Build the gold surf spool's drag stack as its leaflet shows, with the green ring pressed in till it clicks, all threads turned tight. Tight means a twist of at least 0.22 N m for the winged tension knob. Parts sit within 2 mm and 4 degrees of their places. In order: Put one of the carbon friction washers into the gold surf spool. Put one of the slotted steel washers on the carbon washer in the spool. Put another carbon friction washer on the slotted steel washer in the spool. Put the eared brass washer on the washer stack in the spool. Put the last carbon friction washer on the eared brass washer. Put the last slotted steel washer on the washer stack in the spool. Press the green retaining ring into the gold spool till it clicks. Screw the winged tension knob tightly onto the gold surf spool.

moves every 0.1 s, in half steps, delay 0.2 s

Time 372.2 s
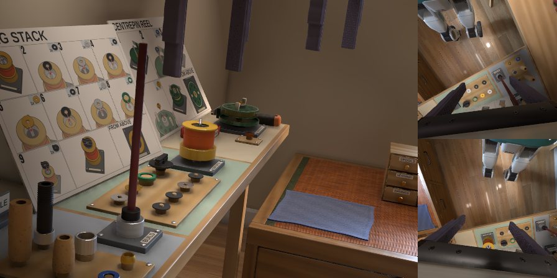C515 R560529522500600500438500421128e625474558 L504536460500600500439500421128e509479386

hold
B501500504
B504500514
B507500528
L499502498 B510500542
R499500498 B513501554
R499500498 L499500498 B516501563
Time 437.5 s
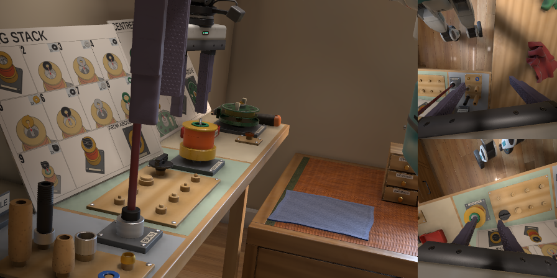C515 R497570541500600500433500426060e565495572 L493536397500600500490500401128e536479337

R475558465500506502500
R486550482500504502500
R494538492
R499524498
R498512500
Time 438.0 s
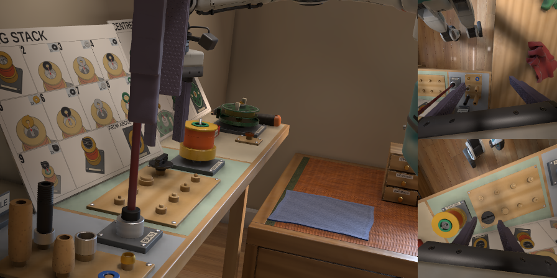C515 R488583529500600500428500431060e553501563 L492536397500600500490500401128e536479337

R500504500500502500500
hold
R500500500500500500500
hold
hold
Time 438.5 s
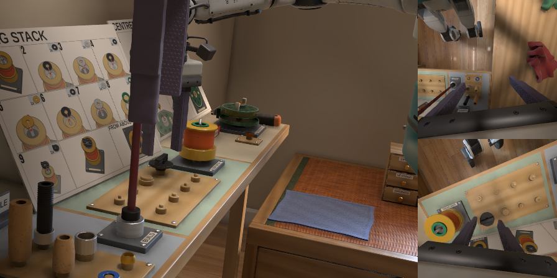C515 R488587528500600500427500431060e553502562 L493536397500600500490500401128e536479337

R500506502
R501514502
R502524500
R500530500
R500526500
R500516500
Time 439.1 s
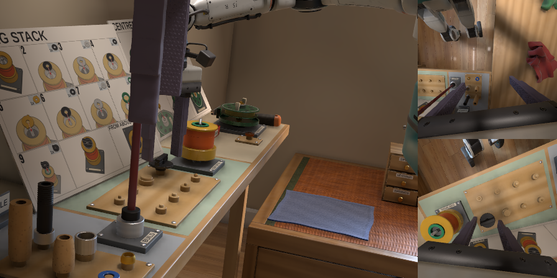C515 R488590528500600500427500431060e553504562 L493536397500600500490500401128e536479337

R498506500
R500502500
hold
R500500500500500500481
hold
hold
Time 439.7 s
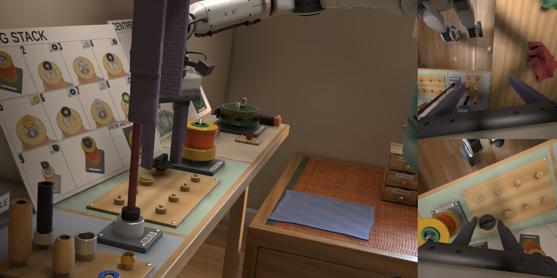C515 R488593528500600500427500431060e552505562 L493536397500600500490500401128e536479337

hold
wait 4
R500498500
R500492500
R500478500
R500464502
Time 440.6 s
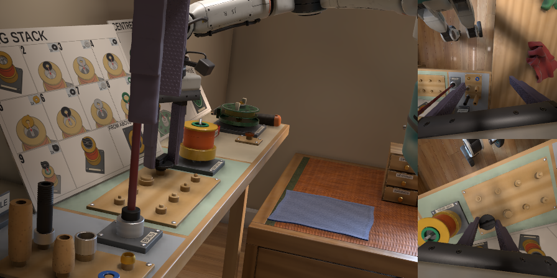C515 R488593528500600500427500431047e552505562 L493536397500600500490500401128e536479337

R505444505500494500500
R510432511500486500500
R516430520500478500500
R522436530500472498500
R525448535500468498500
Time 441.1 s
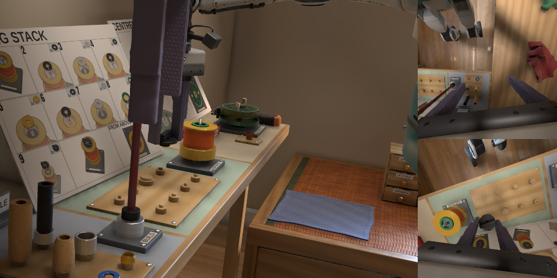C515 R489580530499600500432500426047e555500564 L493536397500600500490500401128e536479337

R527460535500466498500e532476522
R528470537500466500500e534480522
R530478538500466500500e536492523
R532488540500466498500
R531494542500466498500
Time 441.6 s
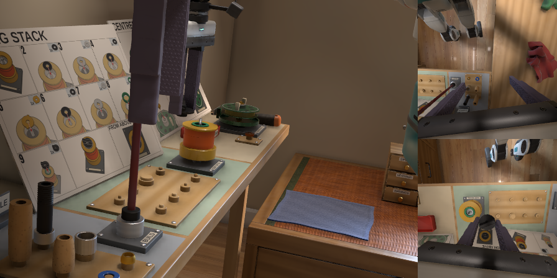C515 R496568540500600500458500409047e564494571 L493536397500600500490500401128e536479337

R530500540500470500500
R527506535500474500500
R519514525500480498500
R511520513500486498500
R503518505502492500500
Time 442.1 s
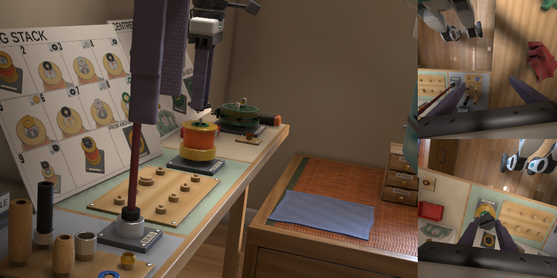C515 R504567550500600500485500401047e574495576 L493536397500600500490500401128e536479337

R500510502
hold
hold
R500500500
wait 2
R500504500
